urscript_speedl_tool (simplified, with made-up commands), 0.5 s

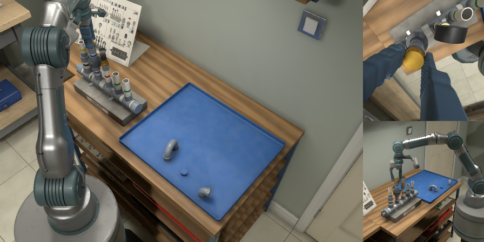R -355 909 1124, 0 100 0, 3 0 -100, 31. Base. Camera 1209, 1 78 63, 100 -1 0

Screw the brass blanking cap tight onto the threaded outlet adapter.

speedl(in_tool([-0.024, -0.013, 0.001, 0.01, 0.01, 1.80]), a=5)
rq_move(192)
set_base([0.000, 0.000, 0.000])
